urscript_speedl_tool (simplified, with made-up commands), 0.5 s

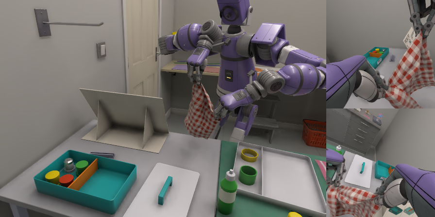R 147 251 868, 0 100 0, -64 -1 -77, 0, tips 15 42 125, 24 50 126, 3 45 124, -10 43 55. L 227 356 771, -29 89 36, 89 12 43, 0, tips 14 -39 124, 25 -48 125, 6 -52 126, -11 -43 56. Base. Camera 1388, 1 40 92, 100 -2 0

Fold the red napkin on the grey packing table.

right: speedl(in_tool([0.016, -0.020, -0.027, 0.01, 0.00, 0.04]), a=5)
right: rq_move(255)
right: set_thumb([0.000, 0.000, 0.000])
right: set_index([0.000, 0.000, 0.000])
right: set_middle([0.000, 0.000, 0.000])
right: set_ring([0.000, 0.000, 0.000])
left: speedl(in_tool([0.006, 0.024, 0.022, 0.06, 0.21, 0.00]), a=5)
left: rq_move(158)
left: set_thumb([-0.003, 0.057, 0.008])
left: set_index([0.002, -0.052, 0.004])
left: set_middle([0.002, -0.047, 0.006])
left: set_ring([0.000, 0.003, 0.015])
set_base([0.000, 0.000, 0.000])
